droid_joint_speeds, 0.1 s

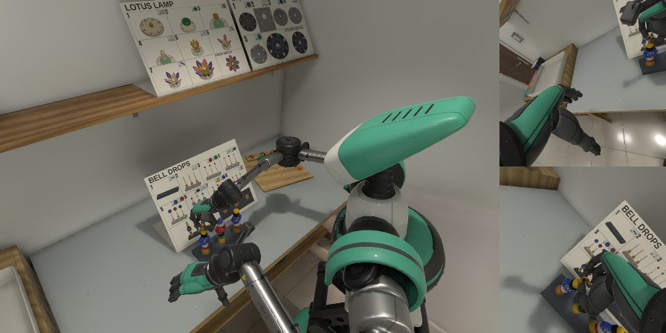R joints 92 18 -85 95 46 -91 86, 555 21 135, 1 1 -100, 98 -20 1, 2, tips 18 34 106, 19 58 108, 7 45 62, -10 42 56, -22 41 51. L joints 51 98 -26 136 81 -71 45, 415 299 231, -1 0 -100, -100 0 1, 96, tips 15 12 123, 21 -106 124, 4 -106 125, -13 -107 122, -28 -104 102. Torso joints 223. Base. Camera 180 654 883, 26 -78 -56, -95 -31 0

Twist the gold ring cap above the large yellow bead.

[0.00, 0.00, 0.00, 0.00, 0.00, 0.00, 0.00, 0.99, 0.000, -0.020, 0.005, -0.001, 0.025, 0.010, 0.000, 0.000, 0.000, 0.000, 0.000, 0.000, 0.000, 0.000, 0.000, 0.00, 0.00, 0.00, 0.00, 0.00, 0.00, 0.00, 0.00, 0.000, 0.000, 0.000, 0.000, 0.000, 0.000, 0.000, 0.000, 0.000, 0.000, 0.000, 0.000, 0.000, 0.000, 0.000, 0.000, 0.000, 0.000, 0.00]
